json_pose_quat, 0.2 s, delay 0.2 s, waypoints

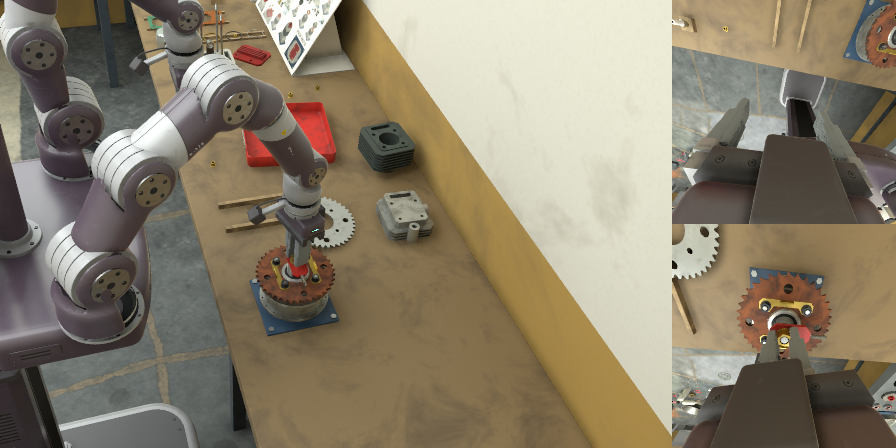R 430 -42 139, -1 0 -100, 28 -96 0, 18. L 280 220 307, 1 0 -100, 0 -100 0, 94. Base. Camera 87 -997 1199, 29 66 -69, 94 -32 9
{"right": {"position": [0.430, -0.042, 0.139], "rotation": [0.002, -0.990, -0.139, 0.003], "gripper": 0.018}, "left": {"position": [0.280, 0.220, 0.307], "rotation": [0.002, -1.000, 0.000, -0.003], "gripper": 0.094}, "base": [0.000, 0.000, 0.000]}

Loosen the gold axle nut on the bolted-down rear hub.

{"right": {"position": [0.429, -0.043, 0.139], "rotation": [0.001, -0.924, -0.383, 0.004], "gripper": 0.000}, "left": {"position": [0.279, 0.220, 0.306], "rotation": [0.000, -1.000, 0.000, 0.000]}, "base": [0.000, -0.001, 0.001]}
